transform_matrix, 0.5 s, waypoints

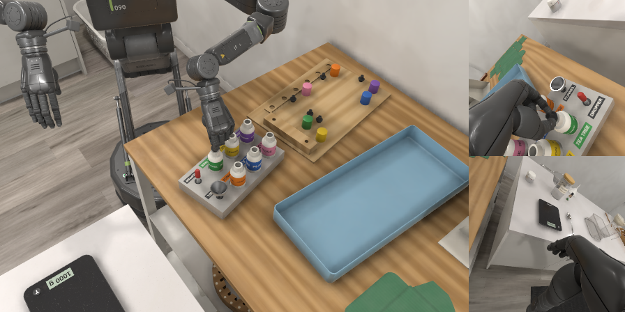R 518 -221 316, 0 0 -100, 100 0 0, 96, tips 15 -12 123, 21 106 124, 4 106 125, -13 107 122, -28 104 102. L 582 169 148, 2 1 -100, -98 -18 -2, 0, tips 15 -37 124, 16 -60 125, 7 -44 66, -10 -42 59, -21 -41 53. Base. Camera 1396 43 1081, -62 14 -77, 22 98 0
right matrix: 0.000 1.000 -0.002 0.518 1.000 0.000 0.001 -0.221 0.001 -0.002 -1.000 0.316; gripper: 0.096; thumb: 0.015 -0.012 0.123; index: 0.021 0.106 0.124; middle: 0.004 0.106 0.125; ring: -0.013 0.107 0.122; little: -0.028 0.104 0.102
left matrix: 0.185 -0.983 0.021 0.582 -0.983 -0.185 0.006 0.169 -0.002 -0.022 -1.000 0.148; gripper: 0.000; thumb: 0.015 -0.037 0.124; index: 0.016 -0.060 0.125; middle: 0.007 -0.044 0.066; ring: -0.010 -0.042 0.059; little: -0.021 -0.041 0.053
base: 0.000 0.000 0.000

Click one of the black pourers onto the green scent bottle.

left matrix: 0.199 -0.980 0.027 0.582 -0.980 -0.199 0.006 0.168 -0.001 -0.028 -1.000 0.143; thumb: 0.016 -0.043 0.122; index: 0.017 -0.054 0.123; ring: -0.011 -0.042 0.058
base: 0.000 0.000 -0.001
